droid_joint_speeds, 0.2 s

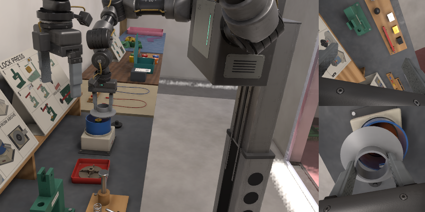R joints 88 25 -116 105 -65 -8 -92, 468 -191 185, -1 0 -100, 99 -16 -1, 53. L joints 134 34 -137 100 -66 32 -173, 533 340 468, 0 0 -100, -64 77 0, 110. Torso joints 891. Base. Camera 410 965 685, -14 -91 -39, -99 13 7

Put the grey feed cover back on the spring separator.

[-0.03, -0.06, -0.06, -0.32, 0.10, 0.10, -0.24, 0.57, 0.02, -0.01, 0.01, -0.01, -0.02, 0.03, 0.00, 0.00, -0.012, 0.000, 0.000, 0.00]
